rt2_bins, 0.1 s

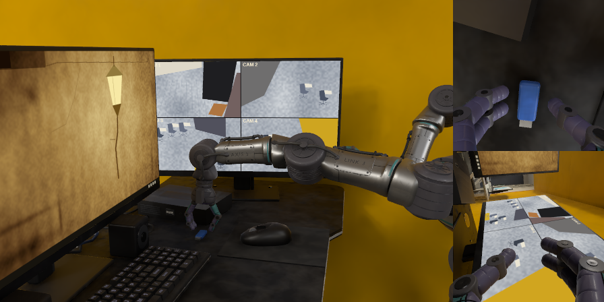R 333 113 154, 72 65 26, -19 -17 97, 20, tips 0 -16 96, 8 15 97, -8 15 97. L 400 461 22, 5 4 -100, -70 -71 -7, 31, tips 0 21 96, 8 -21 97, -8 -21 97. Camera -493 910 413, 85 -49 -21, -50 -87 -1

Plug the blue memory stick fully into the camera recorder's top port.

0 128 128 128 128 128 128 193 128 128 128 128 128 128 128 128 128 128 128 127 128 128 128 186 128 138 131 128 120 130 128 120 130
